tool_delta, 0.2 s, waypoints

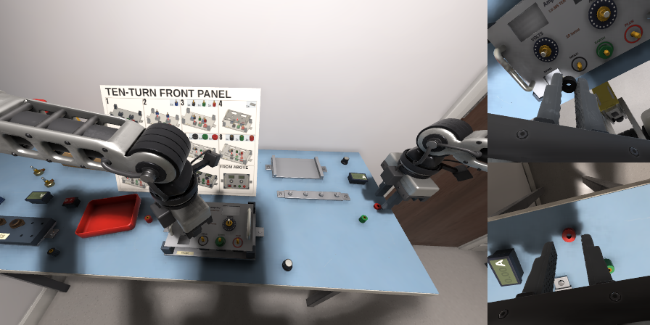R 380 428 280, 0 100 0, -5 0 -100, 30. L -108 371 175, -1 100 0, 67 1 -74, 16. Base. Head 0 46. Camera 471, 0 72 70, 100 0 0

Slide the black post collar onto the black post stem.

R500500499 L506514524499501500484 B500500500
